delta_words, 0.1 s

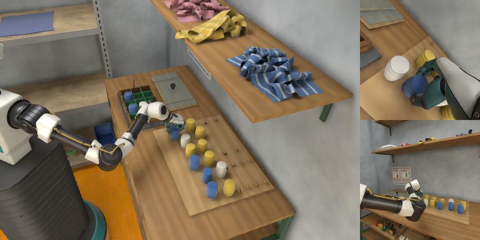R -25 1051 1139, 0 100 0, 82 0 57, 46, tips 15 15 124, 24 77 126, 6 75 126, -10 40 66, -21 40 59. Base. Camera 1116, 0 65 76, 100 0 0

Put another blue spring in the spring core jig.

R right 0 close 15t501505500i500498500m500497499r500501499l500500500 B500500500
